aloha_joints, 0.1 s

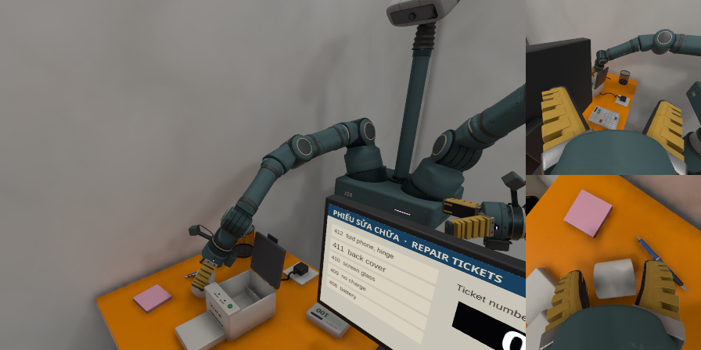R joints 4 87 15 36 104 -52 81, 805 -188 813, 39 -37 -85, -68 -73 0, 70. L joints 37 30 0 105 61 80 35, 507 298 1083, 34 -93 -15, -94 -34 -3, 87. Torso joints 134. Camera 1150 456 1356, -63 -70 -32, -75 66 1
[0.654, 0.516, 0.008, 1.840, 1.057, 1.401, 0.603, 1.00, 0.067, 1.514, 0.255, 0.636, 1.809, -0.900, 1.414, 0.81, 0.134]

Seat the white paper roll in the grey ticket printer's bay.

[0.654, 0.516, 0.008, 1.840, 1.057, 1.401, 0.603, 1.00, 0.069, 1.529, 0.255, 0.619, 1.807, -0.896, 1.410, 0.80, 0.134]
